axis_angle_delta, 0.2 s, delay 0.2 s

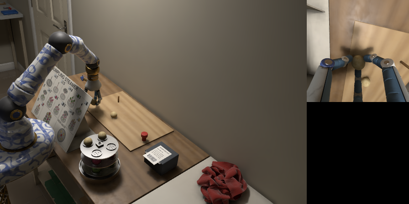R 528 151 932, 1 0 -100, 95 -31 1, 32, tips 0 -23 146, 21 12 146, -21 13 146. Base. Camera -189 -1107 1861, 58 62 -53, 76 -64 9

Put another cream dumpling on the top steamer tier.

position: 0.2 -9.0 3.7; rotation: 0.01 0.10 0.99 3.2; gripper: 1.7; thumb: 0.0 0.4 -0.1; index: -0.6 -0.3 -0.2; middle: 0.6 -0.4 -0.2
base: 0.0 0.0 0.0
